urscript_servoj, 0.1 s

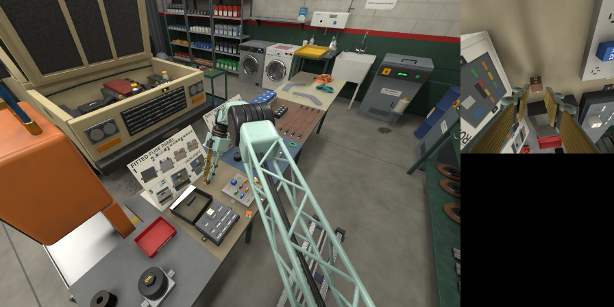R joints -49 76 48 22 80 -125, 547 791 64, -52 -3 -86, -21 -96 16, 36. Torso joints 295. Camera 48 260 871, 60 44 -67, 59 -80 0
servoj([-0.8583, 1.3267, 0.8307, 0.3888, 1.3950, -2.1756])
rq_move(203)
set_torso([0.295])

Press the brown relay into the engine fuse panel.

servoj([-0.8343, 1.4123, 0.6687, 0.4459, 1.5611, -2.3854])
